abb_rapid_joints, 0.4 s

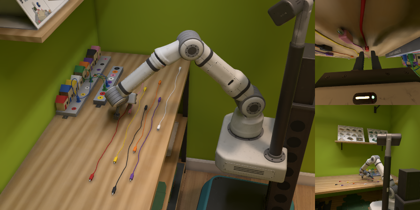R joints -23 38 92 -51 81 -46, 605 47 28, 4 -82 -57, 100 4 0, 18. Torso joints 356. Base. Camera 44 1519 1080, 23 -79 -57, -96 -27 -1
MoveAbsJ [-23.1,38.3,92.0,-50.9,81.4,-46.1], vmax, fine, tool0;
g_MoveTo 17.9;
Set_torso [355.9];
Set_base [0.0,0.0,0.0];

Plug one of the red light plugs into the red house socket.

MoveAbsJ [-22.3,39.3,93.2,-51.7,79.5,-44.9], vmax, fine, tool0;
